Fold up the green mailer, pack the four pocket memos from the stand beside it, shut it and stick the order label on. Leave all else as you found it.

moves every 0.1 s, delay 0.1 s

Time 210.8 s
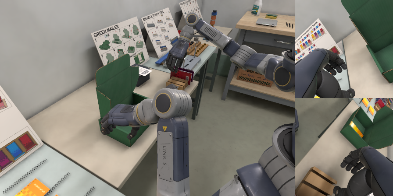C536 R543618482493599515447509416045t515517624i521576625m504577625r488577622l472579609e616594460 L481610357478597511587524456047t515484624i521423625m504423625r488422621l473420610e511625289

R516512522499499501500
R509508511
hold
hold
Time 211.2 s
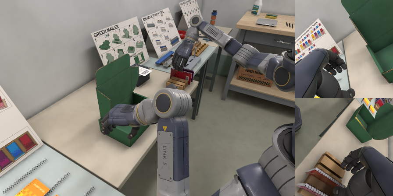C536 R551623492491599513447506415045t515517624i521576625m504577625r488577622l472579609e617593461 L481610357478597511587524456047t515484624i521423625m504423625r488422621l473420610e511625289

hold
hold
hold
R500499498
R499498498
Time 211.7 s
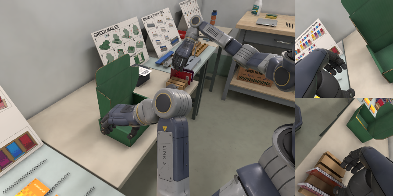C536 R551623492491599513447507415045t515517624i521576625m504577625r488577622l472579609e618593461 L481610357478597511587524456047t515484624i521423625m504423625r488422621l473420610e511625289

hold
hold
hold
R501506499500501500500t500505500i500495500m500496500r500495500l500493500
R502512500
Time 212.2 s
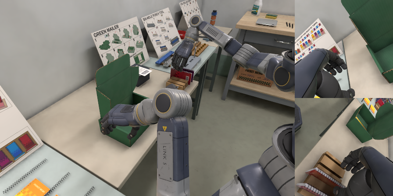C536 R550623492491599513447507415045t515517624i521576625m504577625r488577622l472579609e617593461 L481610357478597511587524456047t515484624i521423625m504423625r488422621l473420610e511625289

R503515501t500505500m500496500r500495500l500494500
R503515502t500504500i500496500m500496500r500495500l500494500
R503514501t500503500i500496500m500496500r500495500l500494500
R502513500500501500500t500503500i500496500m500496500r500495500l500495500
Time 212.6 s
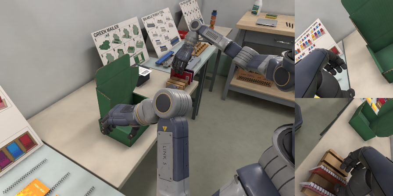C536 R551629493492599513447507416034t515523624i521571625m504572625r488571622l472571609e618597460 L481610357478597511587524456047t515484624i521423625m504423625r488422621l473420610e511625289

R502508500t500504500i500496500m500496500r500495500l500495500
R501502500t500504500i500496500m500496500r500495500l500495500
R501499500t500504500i500496500m500496500r500495500l500495500
Rt500504500i500496500m500496500r500495500l500495500
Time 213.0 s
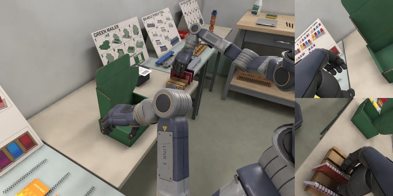C536 R552633493492599513446507416024t515527624i521566625m504566625r488564622l472564609e619599459 L481610357478597511587524456047t515484624i521423625m504423625r488422621l473420610e511625289

Rt500504500i500496500m500496500r500495500l500495500
R501499500t500504500i500496500m500496500r500495500l500495500
Rt500504500i500495500m500496500r500495500l500495500
R501497499t500504500i500495500m500496500r500495500l500495500
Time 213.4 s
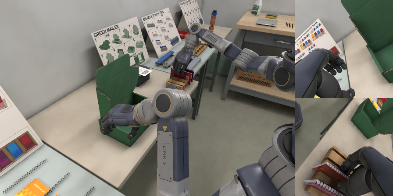C536 R552633494492599513446507416014t515532624i521561625m504561625r488558622l472558609e618598459 L481610357478597511587524456047t515484624i521423625m504423625r488422621l473420610e511625289

R501486499t500504500i500495500m500496500r500495500
R500474498501500499500t500504500i500495500m500496500r500496500
R497470493503500498500t499500500i500495500m500496500r500499499e497484504
R492471487506500496500i500496500m500496501e498484503
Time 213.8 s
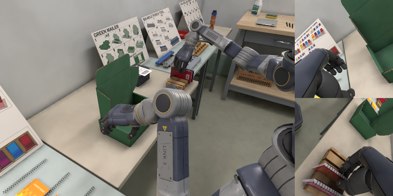C536 R552627494492599514446507416006t515535625i521555626m504556625r487554622l472553609e618596460 L481610357478597511587524456047t515484624i521423625m504423625r488422621l473420610e511625289

R486474478508500495500i500499499m500496500
R478476470508500495500t501506499i500497499m500500499l500497500
R473481464508500495500t501514496i500495498m500500498
R470485459508500496500t502519494i499491497m500499498r500499500
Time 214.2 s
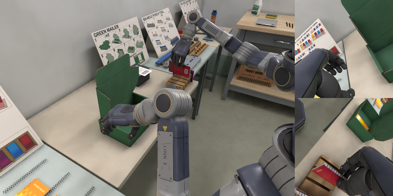C536 R546616486499597524447520418004t515534625i521553625m504553625r487553621l472552609e616590461 L481610357478597511587524456047t515484624i521423625m504423625r488422621l473420610e511625289

R469489457507500496500t502518494i499489496m500497499r500498499e476492497
R468492458506500496500m500496499r501497499e473491495
R468494458505500497500t501516494i499487495e470492493
R468496458504500498500e468493491
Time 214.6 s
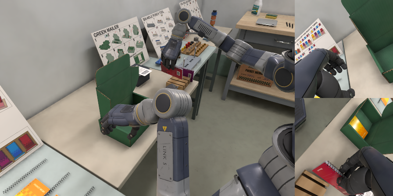C536 R532611469506594534449532421001t515538624i521554626m504553625r487553621l472550609e605587460 L481610357478597511587524456047t515484624i521423625m504423625r488422621l473420610e511625289

R468498458504500498500e467492489
R468499457504500498500e465492486
R468499458504500498500e465492483
R469500458504500498500e463490480
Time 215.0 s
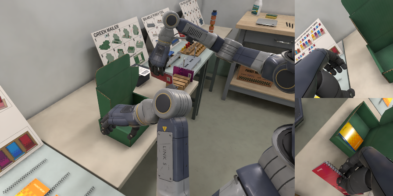C536 R517610451510591540450539423001t515537624i521553626m504553625r488553621l472550609e591584455 L481610357478597511587524456047t515484624i521423625m504423625r488422621l473420610e511625289

R469501458504500498500
R469502459504500498500
R470502460504500499500
R472503462504499499500
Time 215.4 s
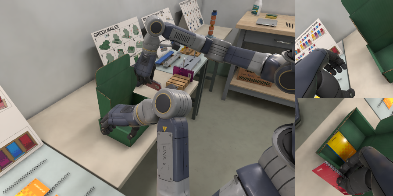C536 R503611433514588546452546426001t515537624i521553626m504553625r488553621l472550609e575580445 L481610357478597511587524456047t515484624i521423625m504423625r488422621l473420610e511625289

R476508465507499496500
R481515468510500494500
R485524473511500494500e475497464
R488533478512500494500
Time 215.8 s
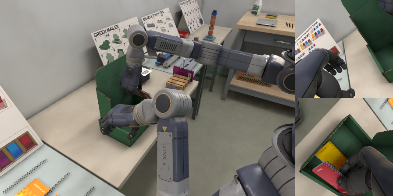C536 R491615418519582555455557431001t515537624i521553626m504553625r488553621l472550609e561577430 L481610357478597511587524456047t515484624i521423625m504423625r488422621l473420610e511625289

R491538485511500494500
R495540490510500495500
R498531494508500496500
R499519496507499496500
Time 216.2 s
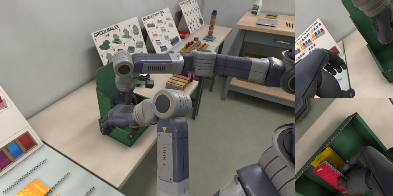C536 R487630411527569567462572442001t515537624i521553626m504553625r488553621l472550609e553581416 L481610357478597511587524456047t515484624i521423625m504423625r488422621l473420610e512625289

R500508499
hold
hold
R502499500
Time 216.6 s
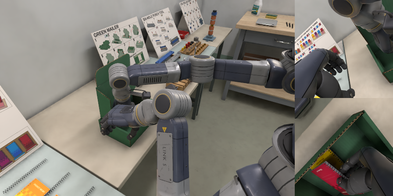C536 R486636411529563572465577446001t515537624i521553626m504553625r488553622l472550609e551583410 L481610356478597511587524456047t515484624i521423625m504423625r488422621l473420610e512625289

hold
hold
hold
R503500501
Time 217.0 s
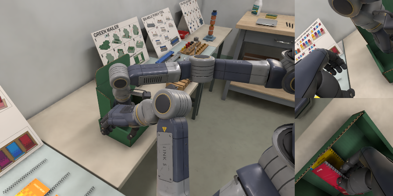C536 R486635410529564572465576446001t515537624i521553626m504553625r488553622l472550609e552583410 L481610357478597511587524456047t515484624i521423625m504423625r488422621l473420610e512625289

hold
hold
hold
R501501499496500503500t501512496i499491497m501498499
